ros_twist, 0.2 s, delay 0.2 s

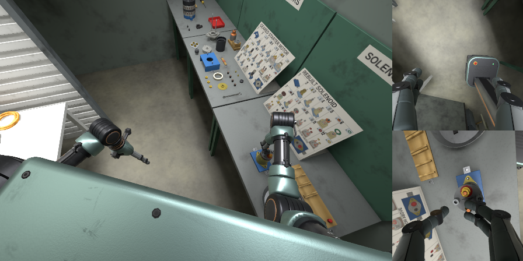R 523 -263 936, 4 -24 -97, -32 92 -24, 27, tips 0 -25 146, 12 20 145, -12 19 145. L 292 360 979, 0 0 -100, 0 -100 0, 126, tips 0 75 145, 12 -74 147, -12 -74 147. Base. Camera 115 19 1660, 49 12 -86, 25 -97 0

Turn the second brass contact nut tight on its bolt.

right_twist: {linear: {x: -0.024, y: -0.001, z: 0.002}, angular: {x: 0.00, y: 0.03, z: -1.27}}
right_gripper: {position: 0.037}
right_thumb: {thumb_x: 0.000, thumb_y: 0.000, thumb_z: 0.000}
right_index: {index_x: 0.000, index_y: 0.007, index_z: 0.003}
right_middle: {middle_x: 0.000, middle_y: 0.007, middle_z: 0.001}
left_twist: {linear: {x: 0.000, y: 0.000, z: 0.000}, angular: {x: 0.00, y: 0.00, z: 0.00}}
left_gripper: {position: 0.126}
left_thumb: {thumb_x: 0.000, thumb_y: 0.000, thumb_z: 0.000}
left_index: {index_x: 0.000, index_y: 0.000, index_z: 0.000}
left_middle: {middle_x: 0.000, middle_y: 0.000, middle_z: 0.000}
cmd_vel: {linear: {x: 0.000, y: 0.000}, angular: {z: 0.00}}
